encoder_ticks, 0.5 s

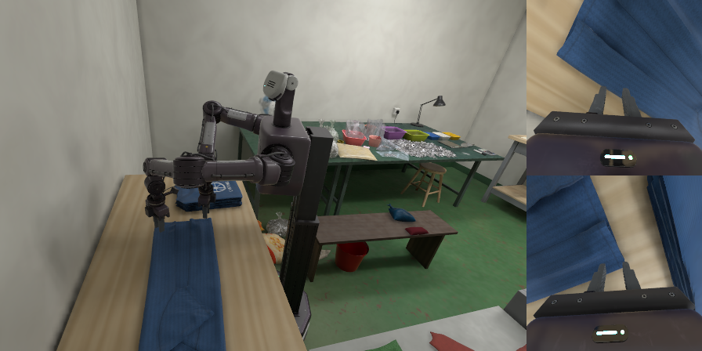R joints 101 11 -123 110 -58 0 12, 365 -23 59, 0 -1 -100, -10 -100 1, 30. L joints 97 25 -115 82 -69 9 13, 537 137 92, 0 0 -100, -71 70 0, 29. Torso joints 750. Base. Camera 189 1053 852, -7 -88 -46, -100 3 9
3198,2169,650,3297,1390,2051,2179,30,3152,2332,738,2984,1265,2150,2195,29,750,0,0,2048

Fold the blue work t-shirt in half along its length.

3205,2159,636,3297,1408,2051,2074,30,3127,2174,707,2826,1297,2206,1990,29,750,0,0,2048
